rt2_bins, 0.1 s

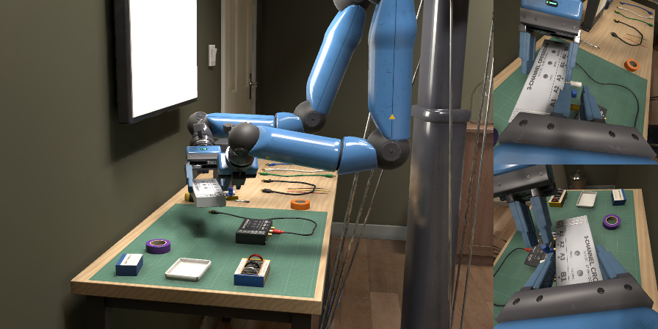R 478 -8 118, -15 77 -63, 98 19 0, 75. L 409 25 134, 16 -76 -63, -98 -20 -1, 21. Base. Camera 348 1521 481, 2 -98 -19, -100 -2 1

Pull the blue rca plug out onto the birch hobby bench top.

0 128 128 128 128 128 128 79 129 127 125 128 128 128 197 128 128 128
